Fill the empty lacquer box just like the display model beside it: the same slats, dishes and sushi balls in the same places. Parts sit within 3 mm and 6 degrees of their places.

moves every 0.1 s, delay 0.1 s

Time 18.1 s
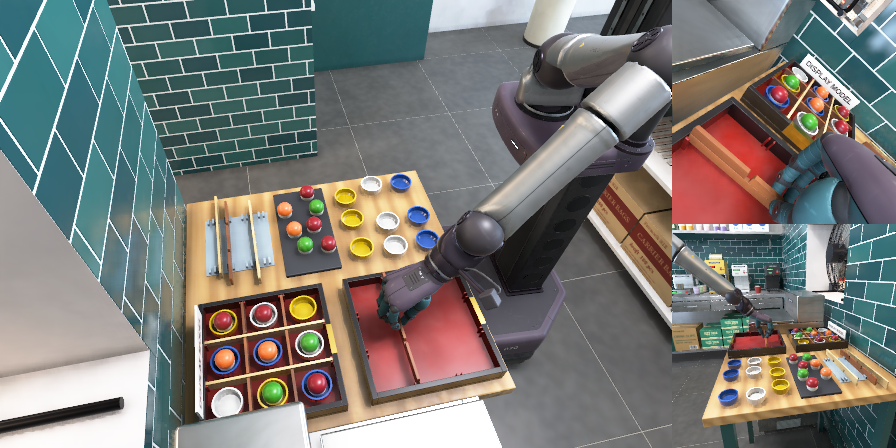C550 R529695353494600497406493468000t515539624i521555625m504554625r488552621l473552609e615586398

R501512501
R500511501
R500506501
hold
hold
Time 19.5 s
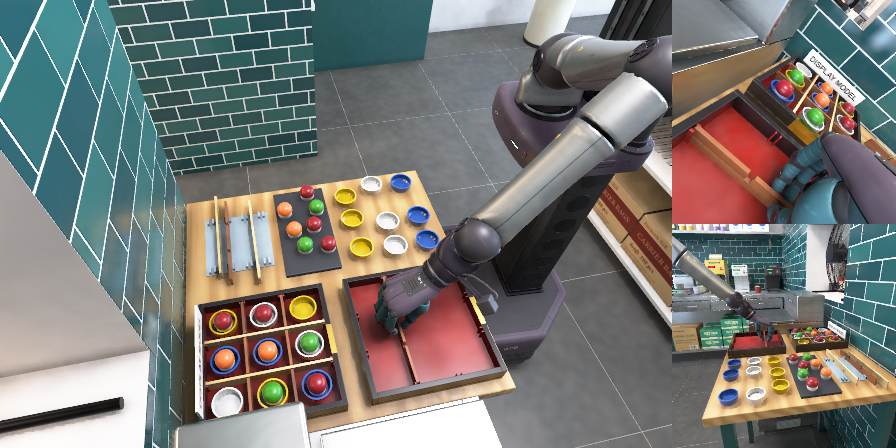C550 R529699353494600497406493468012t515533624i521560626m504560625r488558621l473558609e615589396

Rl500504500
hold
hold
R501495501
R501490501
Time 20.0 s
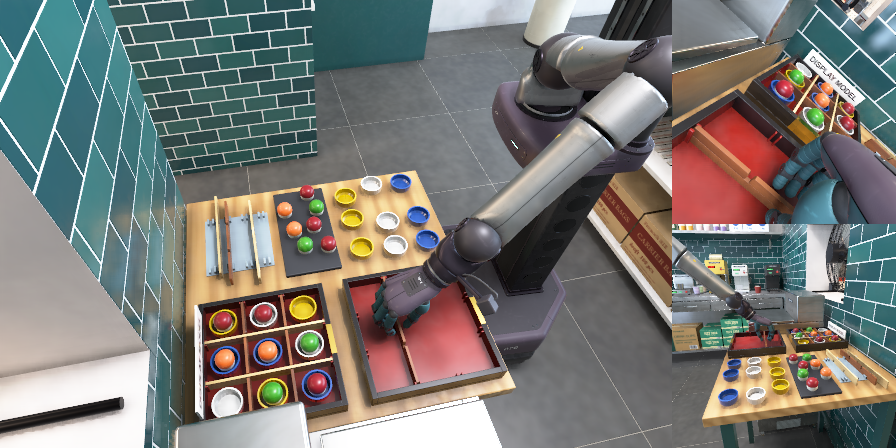C550 R529699353494600497406493468019t515529624i521564625m504564625r488564621l473566609e615589396

R501485501
R500483501
R495486499
R490491497
R490498497
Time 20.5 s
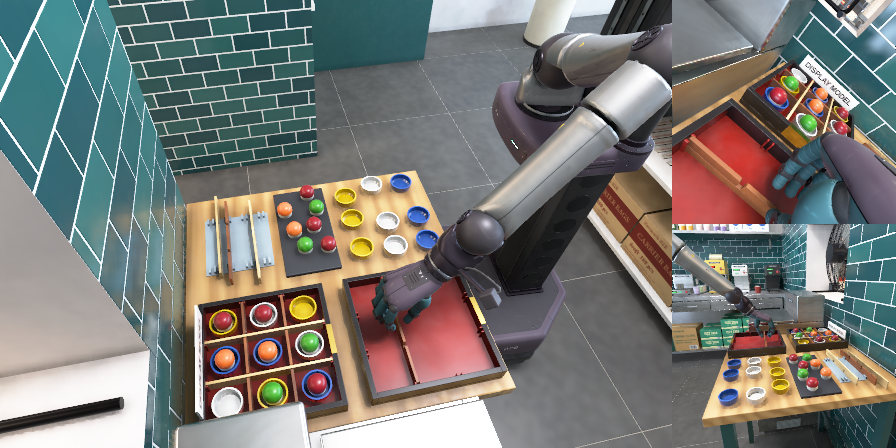C550 R528694353493600497406493467019t515529624i521564625m504564625r488564621l473566609e615586398

R494503499
R499506500
R501506501
hold
hold
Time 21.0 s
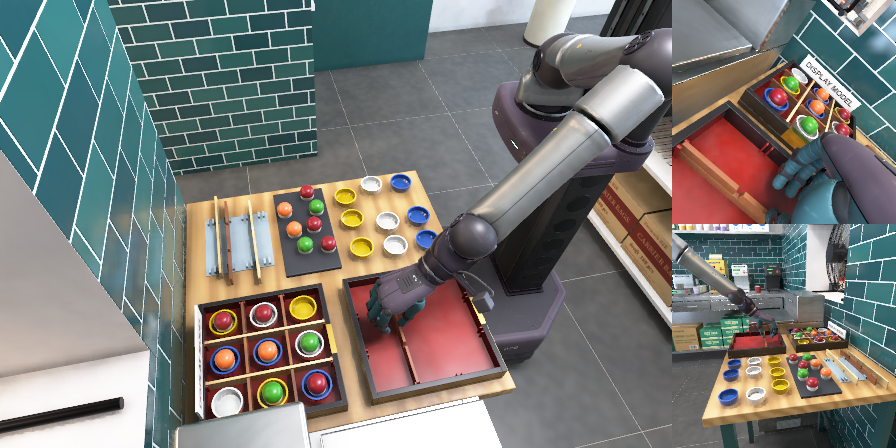C550 R526696352494600497406493467019t515530624i521564625m504564625r488564621l473566609e613587397

hold
R492490507500501501500
R481481514
R464480525499502503500
R452487533499502504500
R445495539498502505500
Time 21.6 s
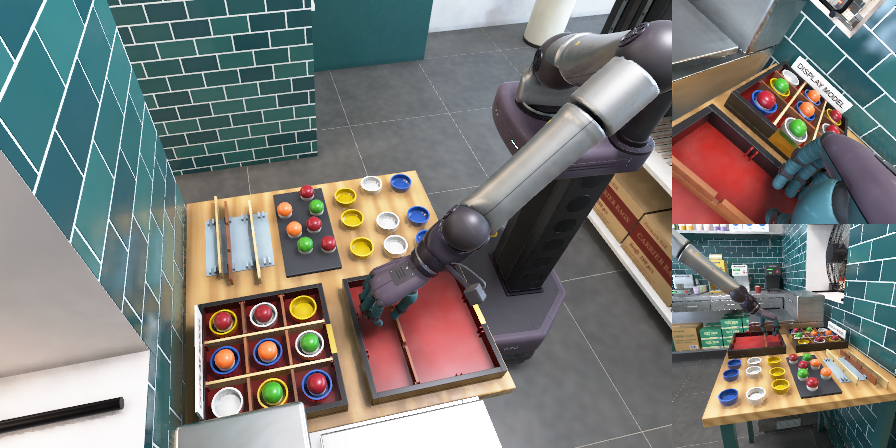C550 R521691356492600497405492469019t515530624i521564625m504564625r488564621l473566609e609584399

R442498540498502505500t500504500i500497500m500497500r500497500l500497500
R442498540498502505500t501505499i500498499m501500500
R442498540499502505500t500503500i500497500m500497500
R443499540499503505500t500504499i500498500m500499500
R443499540499503505500t500500501i500499500m500498500
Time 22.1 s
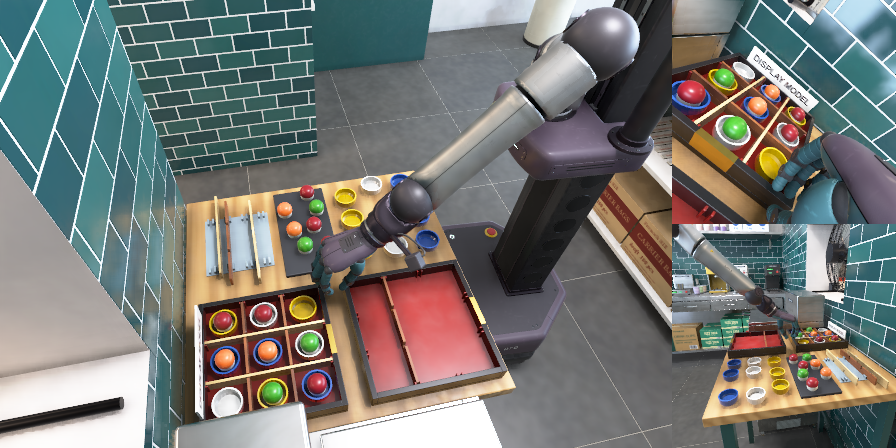C550 R496690371485599495405485472013t515534624i521561625m504562625r488561621l473563609e590583405

R442499541498503505500t500504499i500498499
R442499541498502505500t500498500i500501500
R442499541498502505500i500501500
R442499540499502505500i500501501
R442499540499503505500
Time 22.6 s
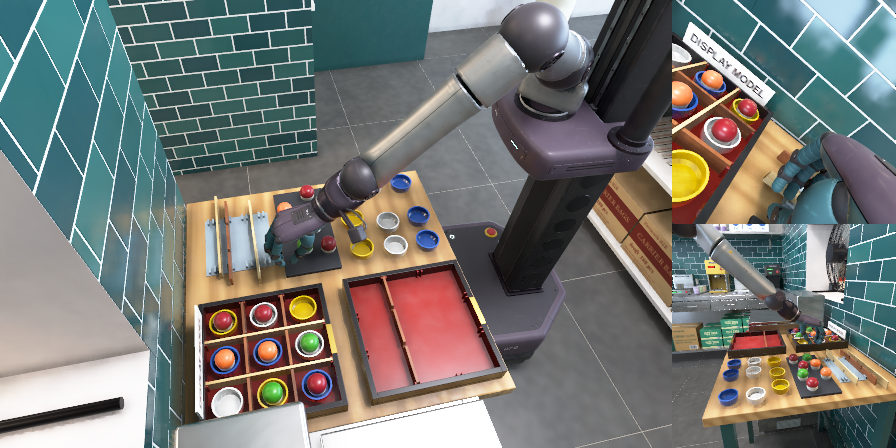C550 R471690388479598494406478475011t515534624i521560625m504560625r488561621l473563609e571586416

R443499540499503505500
R444500540498503505500
R447502538498502505500
R456507531
R468510523499501503500
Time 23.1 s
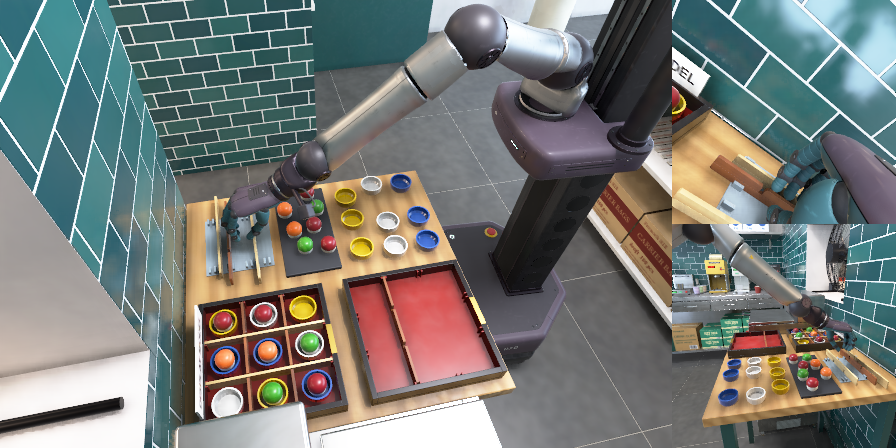C550 R446691404472596494406472480012t515533624i521560626m504560625r488561621l473563609e553594429

R483509513
R493505507
hold
hold
hold
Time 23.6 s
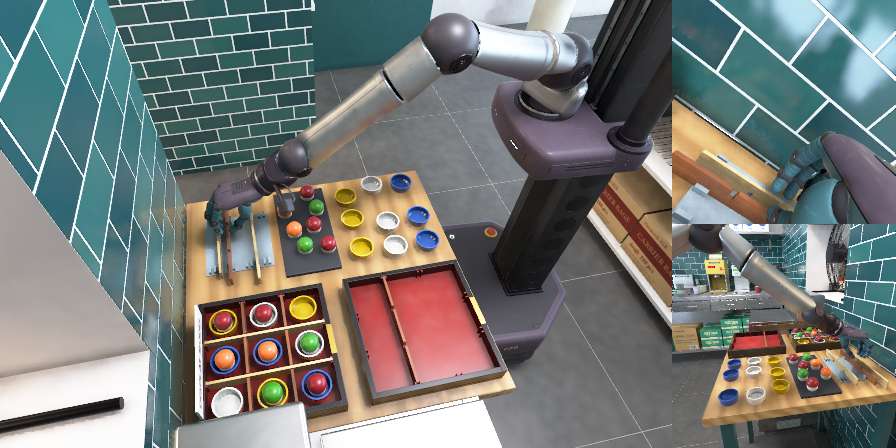C550 R437694410470595493407469481012t515533624i521560626m504560625r488561621l473563609e547600435

R502507500
R502514500
R502517500
R501514501
R502511502
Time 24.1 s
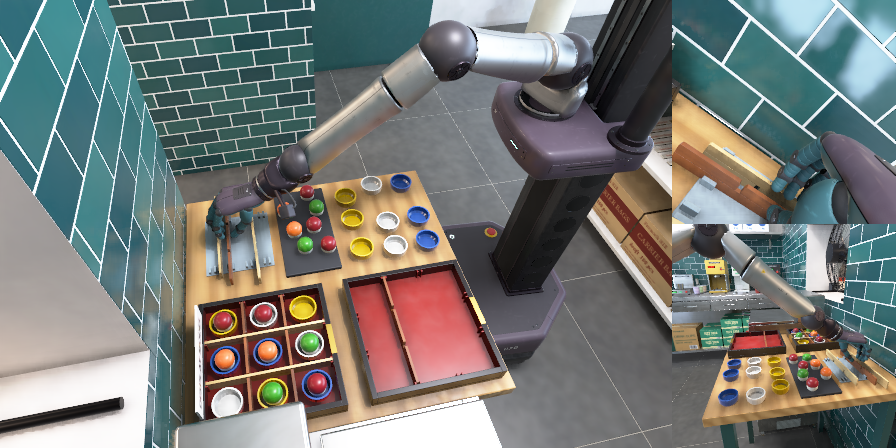C550 R438698409470595493407469481012t515533624i521560626m504560625r488561621l473563609e547602434

R501508501500499500500t500504501i500494500m500496501r500496500l500494500
R500507501501497500500
R499505501502495500500t500505500i500493499m500495500r500496500l500494500
Rt500506499i500494499m500494499r500496500l500494500
Rt500504500i500499500m500494500r500496500
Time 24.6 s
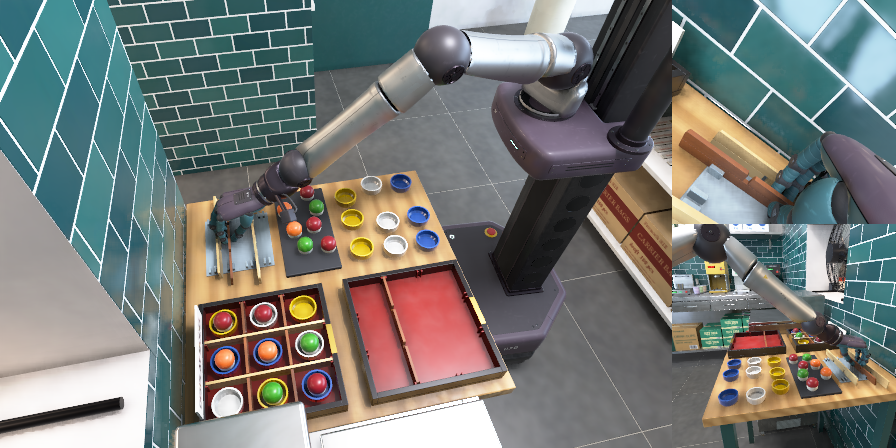C550 R437702410470595494408470477003t515537625i521555626m504556626r488557621l472557610e545605435

Rt500506498i499497499m500499499r500493500l500496500
Rt501512496i499494497m500499498
Rt502516493i499491496m500498497r500498499
Rt502515494r501496498
R501497501500498501500m500496499l500499500
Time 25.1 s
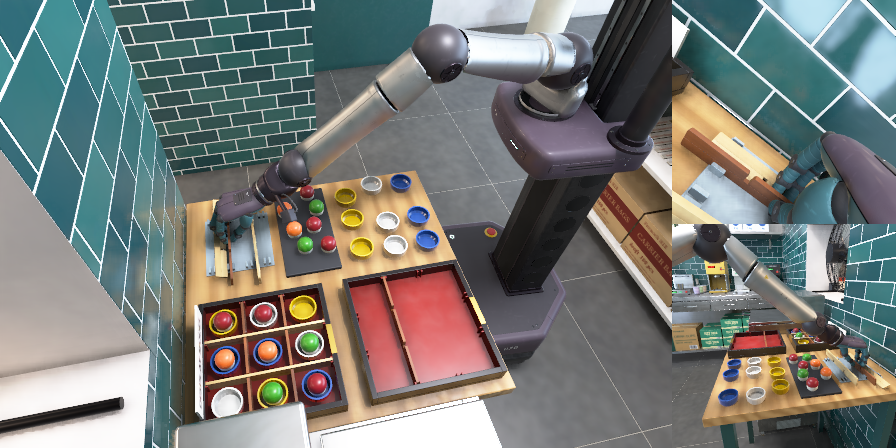C550 R437702410470595494408470476001t515539624i521554625m504554625r487553622l472552610e544605437

R501491501502494501500t501514495r501497499
R501482501502491501500
R502471501
R503468501501496500500
R503476500
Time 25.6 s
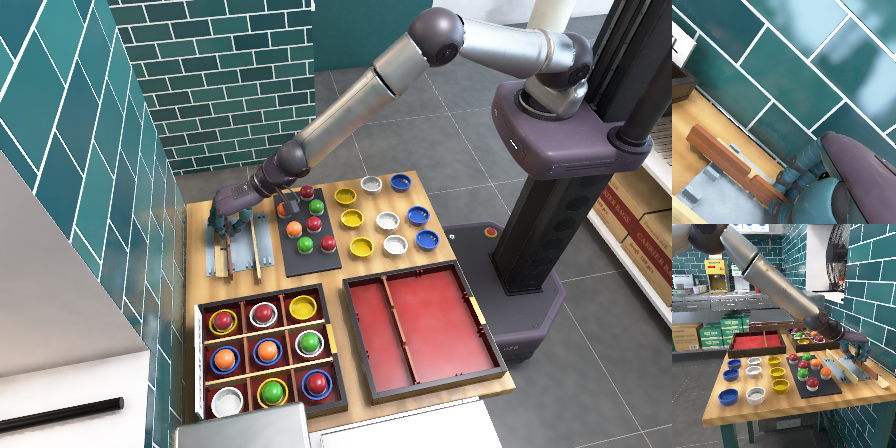C550 R438696410470595494410469468000t515538624i521554625m504553625r488552622l472551610e543601443

hold
hold
hold
hold
R512489496500500499500
R524481490500500497500
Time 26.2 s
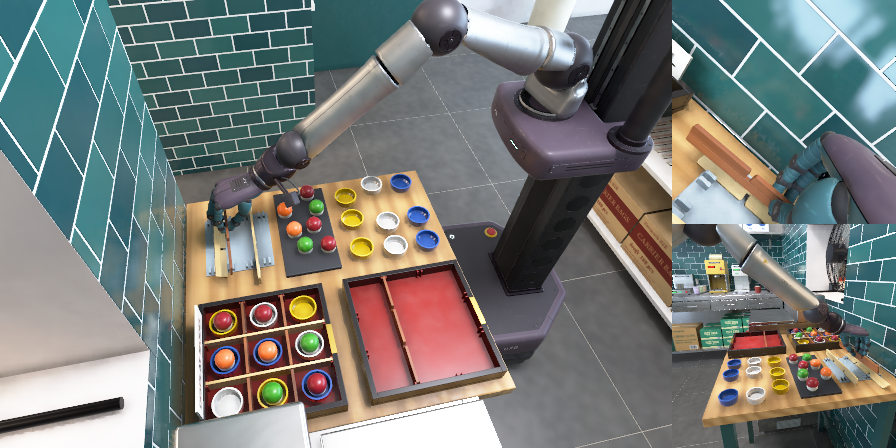C550 R438692410470595494411470467000t515538624i521554625m504553625r488552622l472551610e544597445

R540479481501500494500
R551486476502501492500
R557494472503501491500
R559497472503501491500
R559498472503501491500
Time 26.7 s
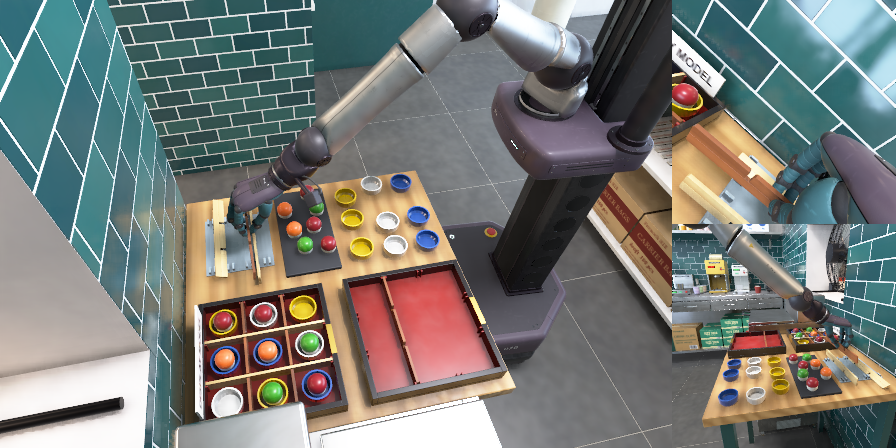C550 R454687402478597496408478467000t515538624i521554625m504553625r488552622l472551610e554585437

R559499472503501490500
R559499471502500490500
R559499471502501490500
R560499472502501490500i500491497r500497498
R560499472503501490500
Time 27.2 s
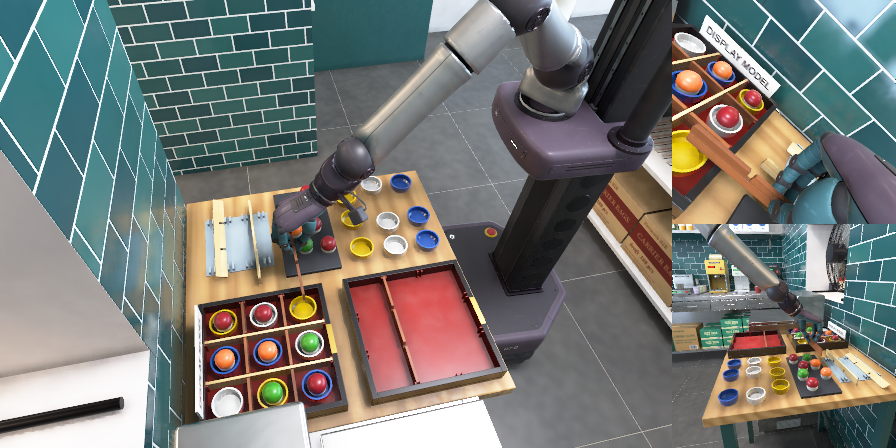C550 R479687390491600499406491467000t515539624i521554625m504553625r488552622l472551610e569577426

R559498472503500491500
R559499472503500491500t500514495m501498499r500499500
R559499471502500491500
R559500472502501490500
R559499472502501490500
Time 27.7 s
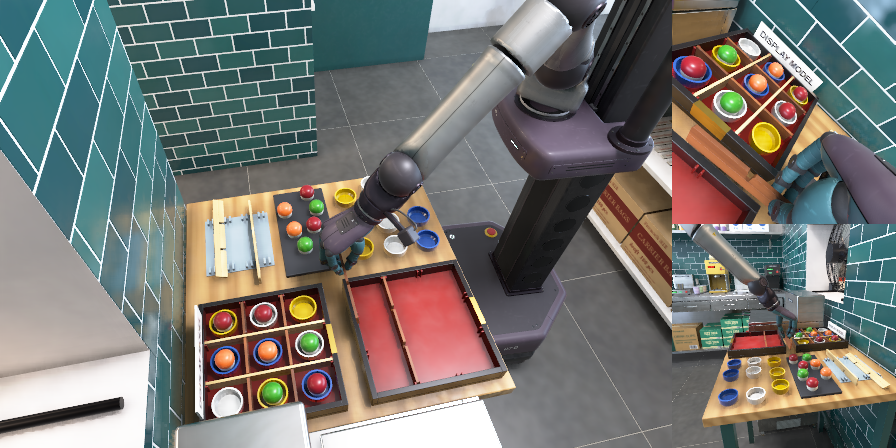C550 R505687378504600503405505468000t515538624i522554626m504553625r487552621l472551610e584572418

R559499472502501490500r501497499
R560499471503500490500
R559499471502500491500
R557501472502500491500e520498494
R553503475502501492500e516501493
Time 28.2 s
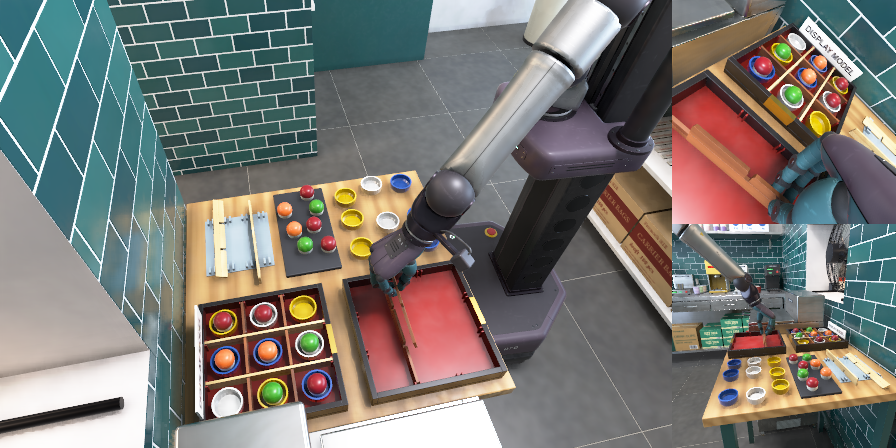C550 R530687366518598506407519470000t516538624i522554626m505553625r488551621l472551610e596570415

R541508481502501493500e511504492
R529512487e508507490
R516511494
hold
hold
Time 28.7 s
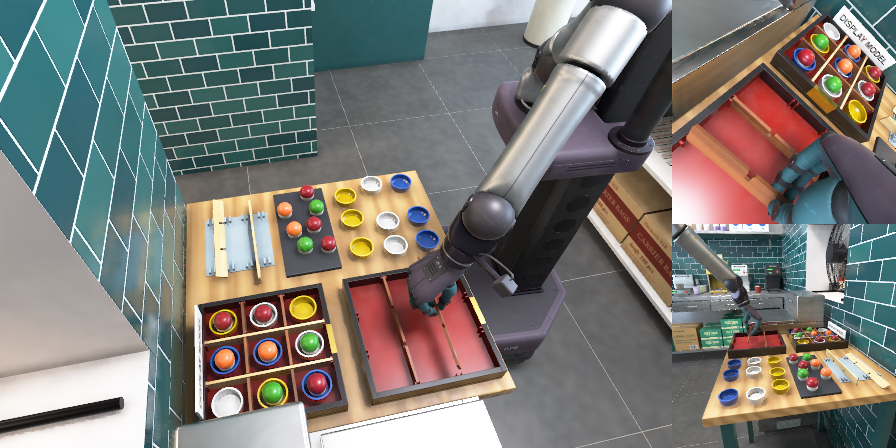C550 R546690358526596508408528471000t516538624i522554626m505553625r488551621l472551610e601571411

hold
R500502501499499499500
R499504500498499499500
R499507500
R500508500
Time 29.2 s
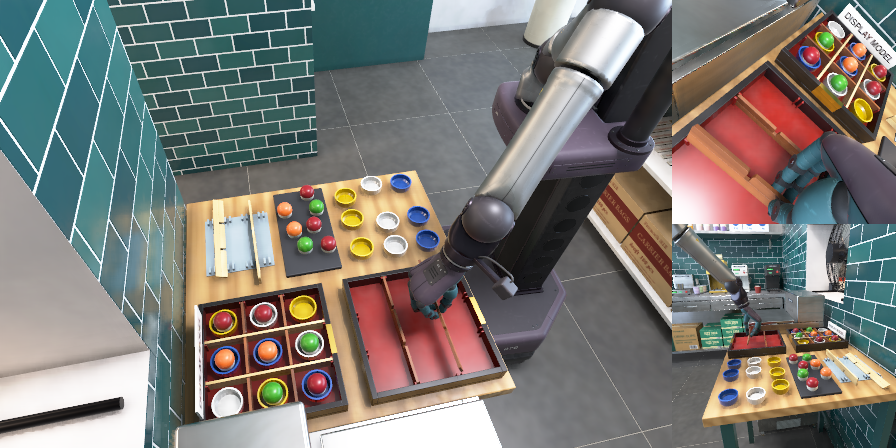C550 R547692358527596508409528470000t516538624i522554626m505553625r488551621l472551610e600572411

R501506500
R501503499
R501502499498500500500
R500502500497500499500
R499502501
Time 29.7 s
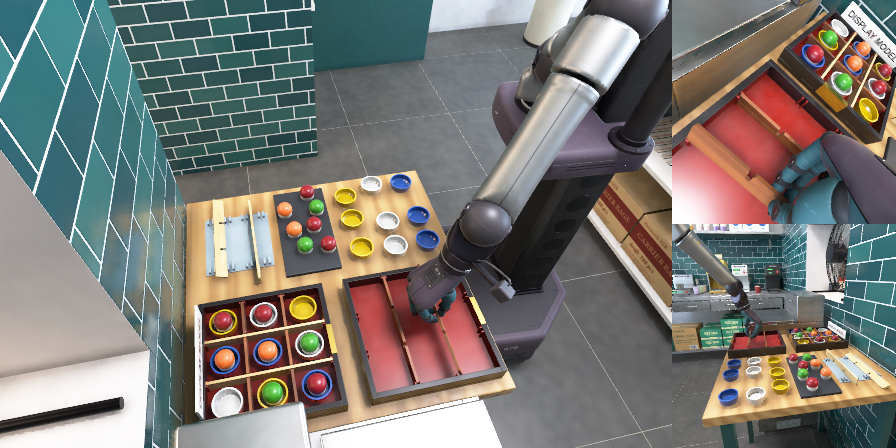C550 R547694357528596506409528470000t515538624i522554626m505553625r488551622l472551610e599573410

R498501501498500500500
R500501501498500505500
R501501502498500510500t499513496r500497498
R504501503497500516500
R506501503496500520500
